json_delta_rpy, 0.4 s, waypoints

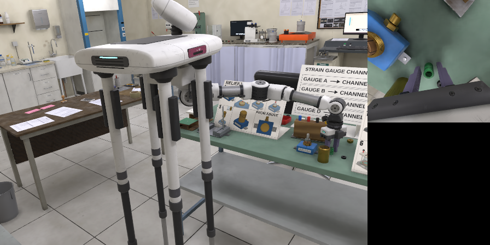R 450 -657 20, 0 1 -100, 78 -62 0, 37. Base. Camera -995 -805 696, 77 53 -35, 54 -84 -7

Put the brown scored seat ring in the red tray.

{"arm": {"position": {"x": -1.4, "y": 9.7, "z": 77.9}}}
